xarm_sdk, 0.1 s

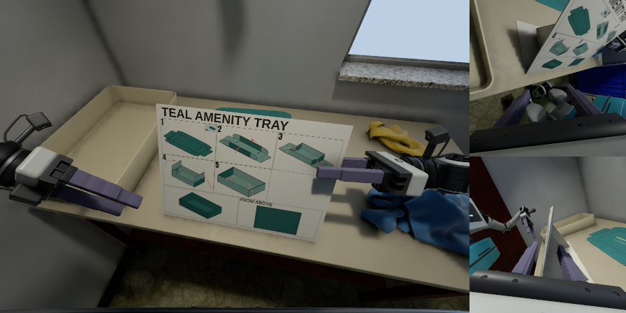R 398 -188 179, 13 99 -7, 85 -15 -50, 50. L 322 232 144, -3 -68 -73, -12 -73 68, 90. Base. Head 0 50. Camera 147 0 519, 64 0 -77, 0 -100 0
right.set_servo_cartesian([398.1, -187.5, 178.9, -98.3, -59.6, -0.4])
right.set_gripper_position(329)
left.set_servo_cartesian([321.7, 232.0, 144.1, 137.3, -3.5, -6.5])
left.set_gripper_position(598)
base.move(0.0, 0.0, 0.0)
head.move(0.1, 50.5)

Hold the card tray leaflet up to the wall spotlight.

right.set_servo_cartesian([399.1, -182.5, 177.9, -98.5, -59.6, -0.4])
right.set_gripper_position(130)
left.set_servo_cartesian([321.6, 231.8, 144.2, 137.3, -3.6, -6.5])
base.move(-0.1, 0.0, 0.0)
